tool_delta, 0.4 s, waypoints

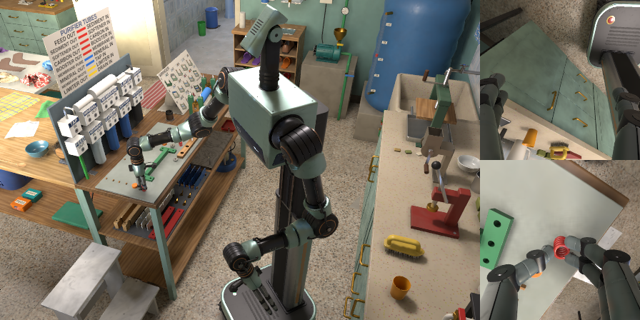R -487 1243 1373, 0 100 0, 20 0 -98, 11, tips 0 -15 145, 12 14 147, -12 13 147. L 71 1216 762, 40 92 1, -38 16 91, 126, tips 0 75 145, 12 -74 147, -12 -74 147. Base. Camera 1293, -1 62 78, 100 1 0

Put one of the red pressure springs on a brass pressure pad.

R500459464501500564489t500505498i500496499m500495498 L500500500500500500500 B500500500
